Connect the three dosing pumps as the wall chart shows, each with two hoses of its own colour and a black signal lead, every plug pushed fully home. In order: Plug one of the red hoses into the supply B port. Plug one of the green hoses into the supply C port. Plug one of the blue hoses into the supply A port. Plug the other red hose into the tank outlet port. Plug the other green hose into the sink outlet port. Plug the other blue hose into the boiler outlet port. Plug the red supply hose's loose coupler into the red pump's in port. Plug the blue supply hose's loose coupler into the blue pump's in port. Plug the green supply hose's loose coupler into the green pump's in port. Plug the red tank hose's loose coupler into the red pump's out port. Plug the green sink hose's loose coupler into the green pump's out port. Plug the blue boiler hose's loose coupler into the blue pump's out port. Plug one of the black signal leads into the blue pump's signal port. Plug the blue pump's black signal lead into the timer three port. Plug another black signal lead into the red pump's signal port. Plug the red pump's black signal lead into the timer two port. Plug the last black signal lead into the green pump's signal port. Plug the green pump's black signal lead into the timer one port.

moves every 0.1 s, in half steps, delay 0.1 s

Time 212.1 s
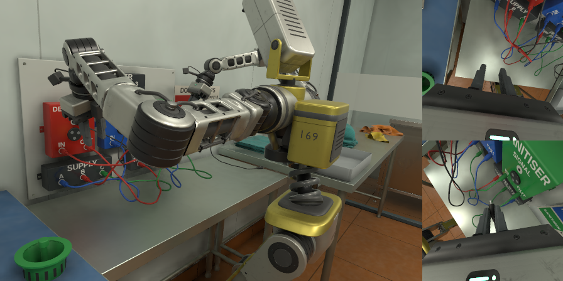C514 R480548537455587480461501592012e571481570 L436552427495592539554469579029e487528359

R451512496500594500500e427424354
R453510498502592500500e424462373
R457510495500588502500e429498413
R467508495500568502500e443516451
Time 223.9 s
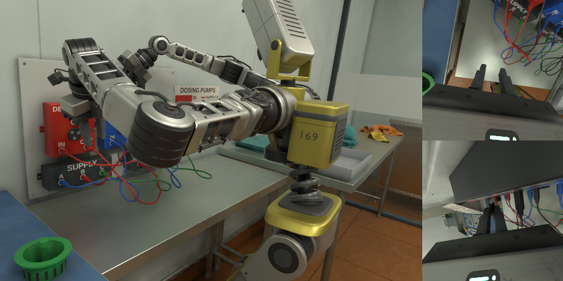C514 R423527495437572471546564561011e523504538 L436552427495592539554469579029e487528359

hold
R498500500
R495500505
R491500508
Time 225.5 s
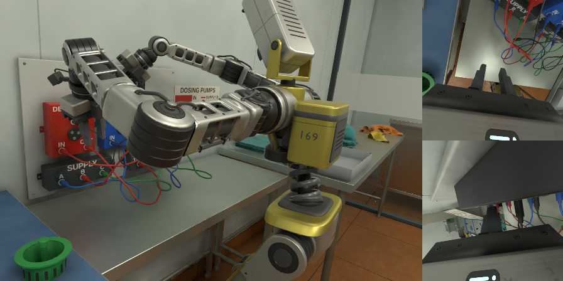C514 R421526498432570478546564561000e523503538 L436552427495592539554469579029e487528359

hold
hold
hold
hold
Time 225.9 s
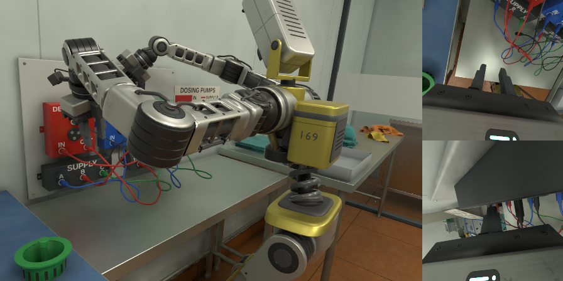C514 R421526497432570478546564561000e523503538 L436552427495592539554469579029e487528359

hold
hold
hold
hold
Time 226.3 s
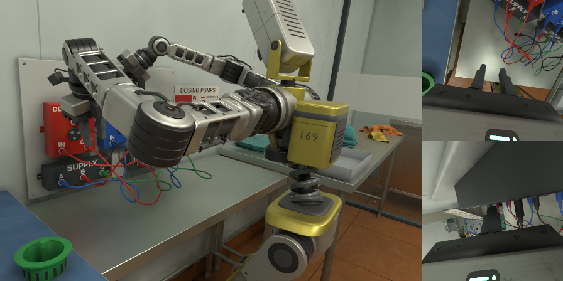C514 R421526497432570478546564561000e523503538 L436552427495592539554469579029e487528359

hold
hold
hold
hold
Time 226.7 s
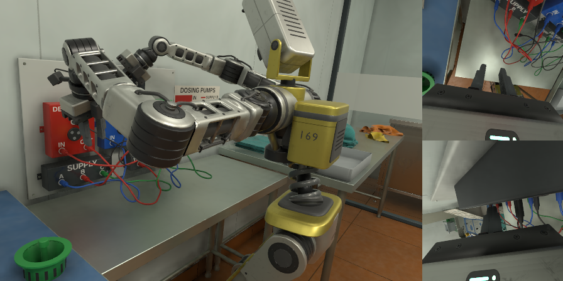C514 R421526497432570478546564561000e523503538 L436552427495592539554469579029e487528359

hold
R520492488500500500530 L509494515498490502500
R547482480 L516488534495478505500
R584472480502496498500 L527480554491466508500
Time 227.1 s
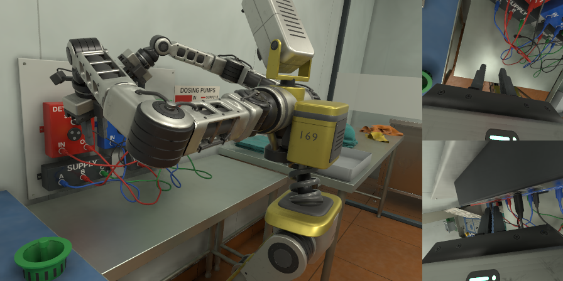C514 R426524495432570478546564561030e525501541 L437551430491592537548471583029e486528359

R610470490503492493500 L534478569489458508500
R624476512507488491500e563464573 L535476575487454508500
R626484536510484488500e572472577 L535476577487450508500
R624490550510482486500e574486577 L536482579487450506500
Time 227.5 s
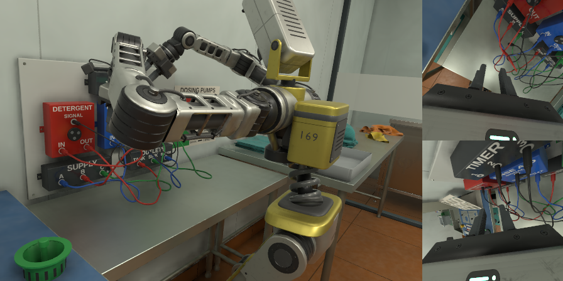C514 R448519496436573477545560566030e534495552 L444546444476594525523481595029e479524365

R623492556510480486500e575496573 L532492582487452504500
R623498558512480486500e578504568 L524510585486456502500
R622504563512480488500e582512563 L515528587486460502500
R615516568510482488500e588522562 L508542584488466502500e455468619
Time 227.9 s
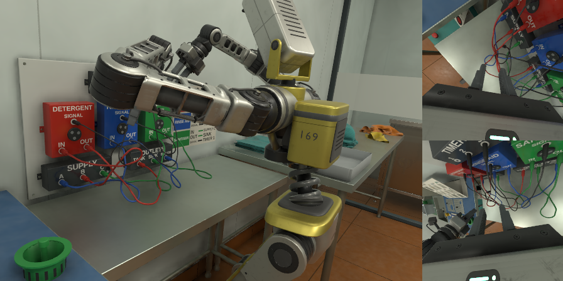C514 R474518508446581475540550577030e551494568 L450546462468595504490492599029e463512386

R610530575510484488500e593534557 L505548578490472502500e468480611
R604542578509484490500e598544552 L504540562492478501500
R601548580509484490500e605550547 L503528542496484501500
R601552580509486490500 L502514522498492500500
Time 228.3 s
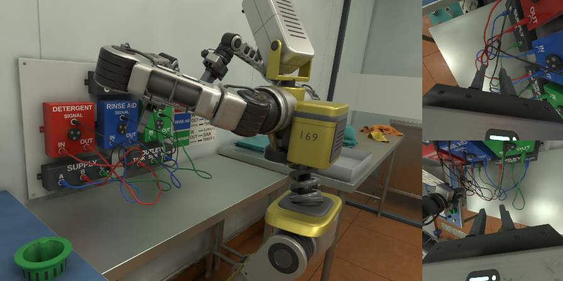C514 R500527526456586475532542585030e577503583 L451556478467594490469500595029e455507413

R599552581509486492500 L500506510
R599552581509486492500
R599552583509486492500
R599552583509486492500
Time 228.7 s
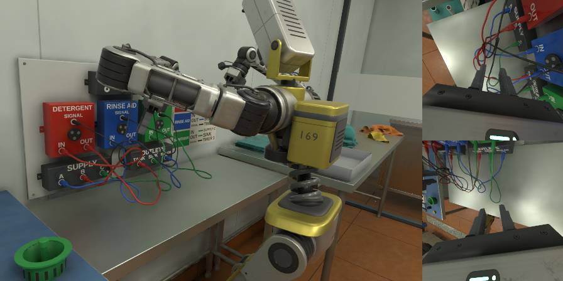C514 R522538543462589476526535590030e603515586 L451557479467594489468500595029e455507414

R599552581509486492500 L500500500
R598550579507486493500
R592548576507488493500
R571538559507490495500 L500500500500498500500
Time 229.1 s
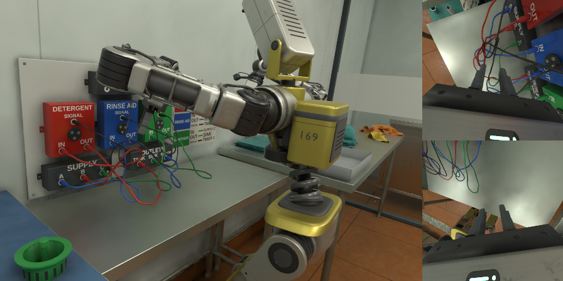C514 R543548560468592478518529594030e627524578 L451557479467594489469500595029e455507414

R547524539505494495500
R524512522
R510506511502498498500
R505502505
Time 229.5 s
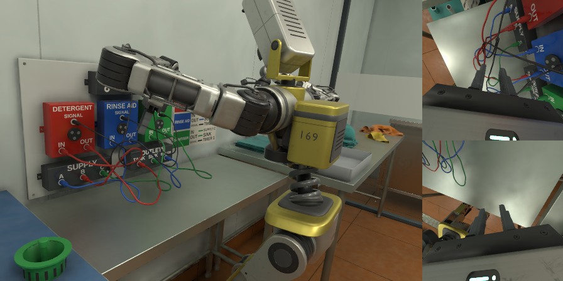C514 R549552566471593479516526595030e633525574 L451557479467594489468500595029e455507414

hold
R500500500
hold
L500504500
L493522497
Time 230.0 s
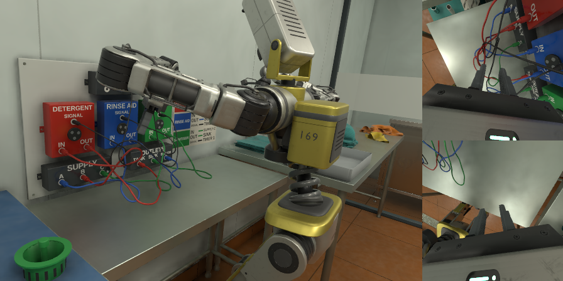C514 R550552566471593479515526595030e633525574 L451557479467594489468500595029e454507414

L487538494
L485542494
L487534496
L491520497
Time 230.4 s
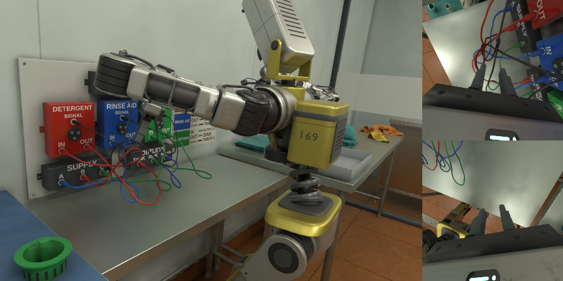C514 R550552566471593479515526595030e633525574 L449564478468594489468500595029e454511413

L498510498
hold
L500500500
L500500500500500500470
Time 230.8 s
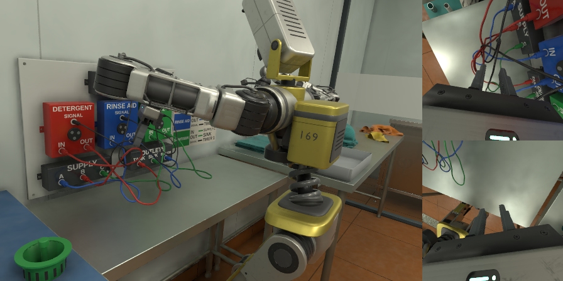C514 R550552566471593479515526595030e633525574 L448566478467594489468500595029e454512413

hold
hold
hold
L500496500
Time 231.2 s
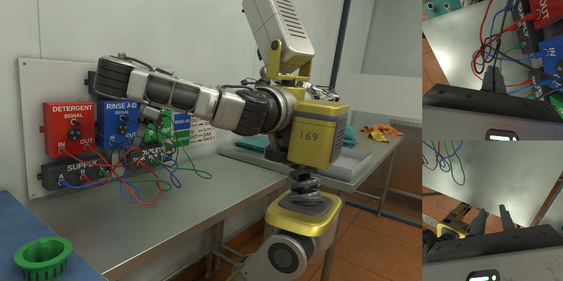C514 R550552566471593479515526595030e633525574 L448566478468594489468500595002e454512413

L498476500
L496454499
L493434497
L493420497
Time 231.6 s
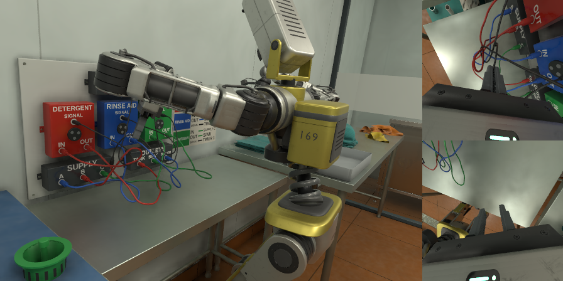C514 R550552566471593479515526595030e633525574 L447560478468594489468500595002e454510413

L501416496e516448497
L511416494500496500500e524432496
L521418490500494500500e530428497
L527424489498492500500e534430494
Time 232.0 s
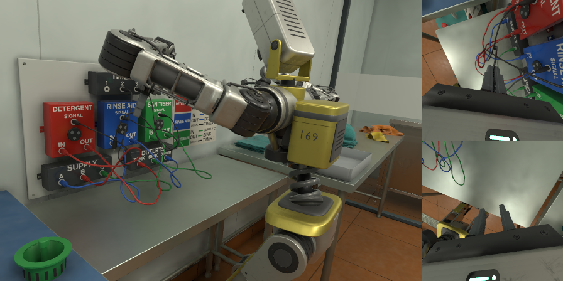C514 R550552566471593479515526595030e633525574 L449539476468594489466500594002e459496411

L525438490498492500500e532440495
L521454492500494500500e527456493
L513474494e519472495
L506488497e512482498
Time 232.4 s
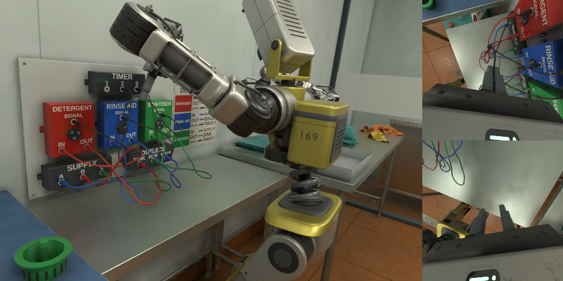C514 R550552566471593479515526595030e633526574 L454529474468594487462500592002e465486410

Le506492499
hold
hold
hold
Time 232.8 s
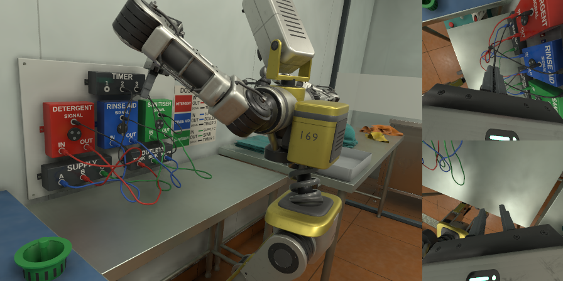C514 R550552566471593479515526595030e633526574 L454528474468594487462500592002e466485410

hold
hold
hold
hold
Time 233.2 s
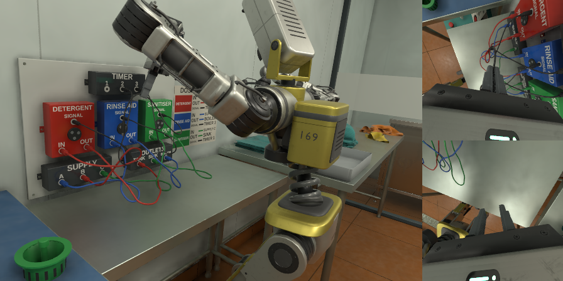C514 R550552566471593479515526595030e633526574 L454528474468594487462500592002e466485410

hold
hold
hold
hold
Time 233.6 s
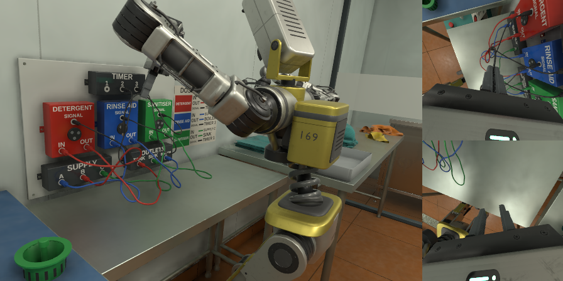C514 R550552566471593479515526595030e633526574 L454528474468594487462500592002e466485410

hold
hold
hold
hold
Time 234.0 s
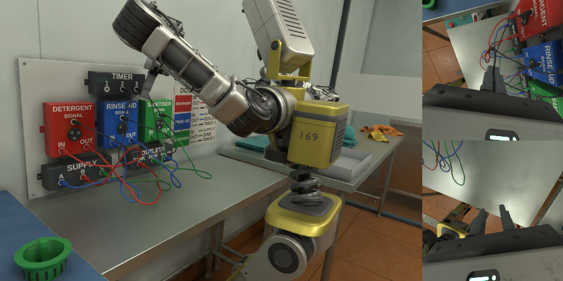C514 R550552566471593479515526595030e633526574 L454528474468594487462500592002e466485410

hold
hold
hold
hold
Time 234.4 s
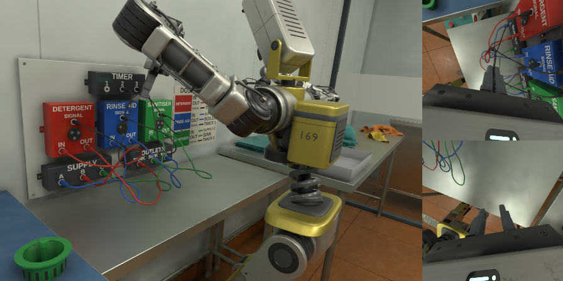C514 R550552566471593479515526595030e633526574 L454528474468594487462500592002e466485410

L504502499500498500500
L521510494500492500500
L543522489500484500500
L562534485500476500500
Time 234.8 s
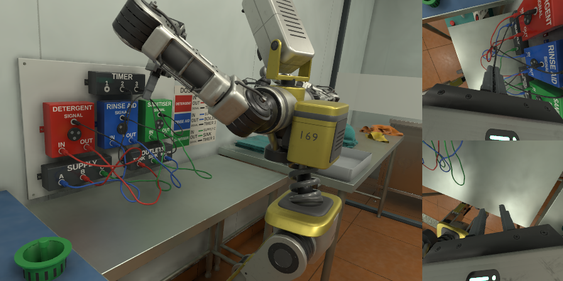C514 R549552566471593479515526595030e633526574 L457530474469594486458500591002e466485410

L576542483500470500500
L580550482500468498500e507486515
L576556483500468498500
L563570489500472498500
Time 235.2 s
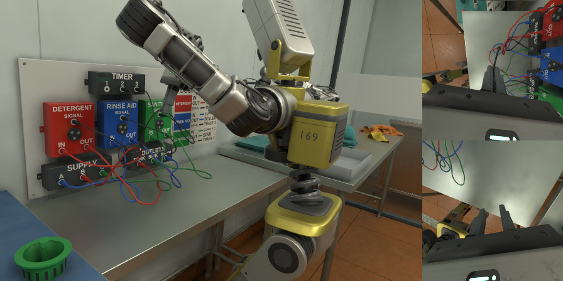C514 R550552566471593479515526595030e633525574 L473540470472594479439500579002e467483412

L550582498502476498500
L537590506502480498500e487514545
L528594509502484498500e484520551
L524596510502486498500e481528554
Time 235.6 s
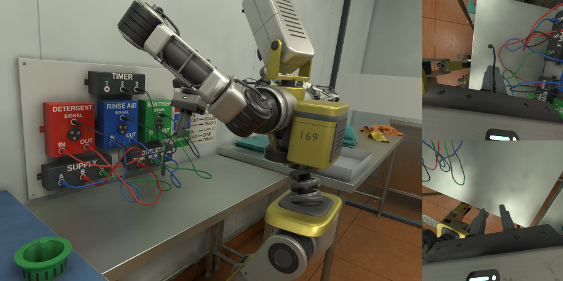C514 R550552566471593479515526595030e633526574 L483558470477594475426500568002e465484420

L522598510504486497500e481534556
L522596512504486497500e486540561
L525594518504488499500
L526594524504492499500
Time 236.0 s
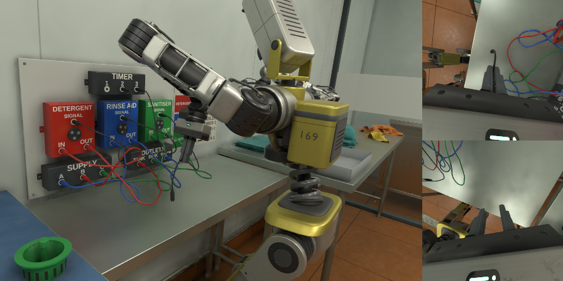C514 R550552566471593479515526595030e633525574 L489582473482595474419500559002e461494437

L527592530504494497500
L529588538506496497500
L527584542506500497500
L524572536
